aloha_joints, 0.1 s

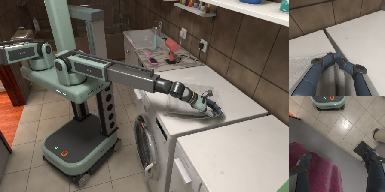R joints -22 103 261 0 -103 -68, 664 85 927, 0 0 -100, 0 100 0, 126, tips 0 -75 146, 12 74 147, -12 74 147. L joints 94 91 244 -36 -39 121, -105 1016 902, -43 75 -51, 90 40 -17, 0, tips 0 1 144, 12 4 144, -12 -12 147. Torso joints 511. Camera 695 1103 1497, -69 -44 -57, -54 84 1
[1.646, 1.581, 0.244, -0.623, -0.687, 2.113, 0.00, 0.000, 0.001, 0.144, 0.012, 0.004, 0.144, -0.012, -0.012, 0.147, -0.392, 1.794, 0.261, -0.001, -1.794, -1.178, 1.00, 0.000, -0.075, 0.146, 0.012, 0.074, 0.147, -0.012, 0.074, 0.147, 0.511]

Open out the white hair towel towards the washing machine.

[1.656, 1.554, 0.251, -0.575, -0.539, 2.047, 0.00, 0.000, -0.025, 0.124, 0.012, 0.023, 0.131, -0.012, 0.016, 0.132, -0.392, 1.793, 0.261, -0.001, -1.794, -1.178, 1.00, 0.000, -0.075, 0.146, 0.012, 0.074, 0.147, -0.012, 0.074, 0.147, 0.511]
